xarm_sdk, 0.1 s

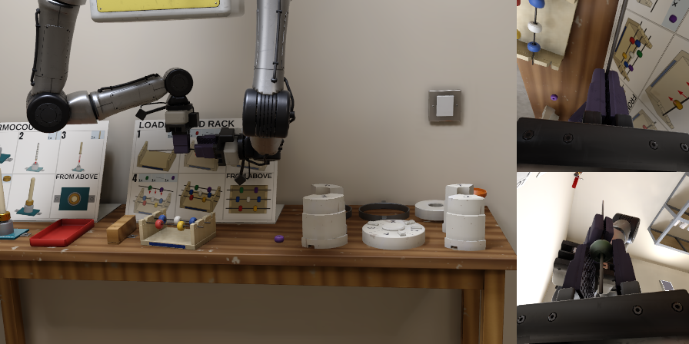R 219 6 1077, 0 100 0, -87 1 -50, 23. L 223 59 1072, 0 0 -100, 100 0 0, 2. Base. Camera -1476 -435 1379, 96 17 -21, 16 -99 -4
right.set_servo_cartesian([218.9, 6.3, 1077.1, -89.4, 60.0, 0.3])
right.set_gripper_position(206)
left.set_servo_cartesian([222.9, 58.6, 1072.1, 179.9, 0.0, 89.8])
left.set_gripper_position(15)
base.move(0.0, 0.0, 0.0)

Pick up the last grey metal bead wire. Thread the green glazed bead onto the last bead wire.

right.set_servo_cartesian([218.9, 17.9, 1076.6, -89.7, 60.0, 0.0])
right.set_gripper_position(161)
left.set_servo_cartesian([222.9, 58.6, 1072.2, 179.9, 0.0, 89.8])
left.set_gripper_position(0)
base.move(0.0, -0.2, 0.0)
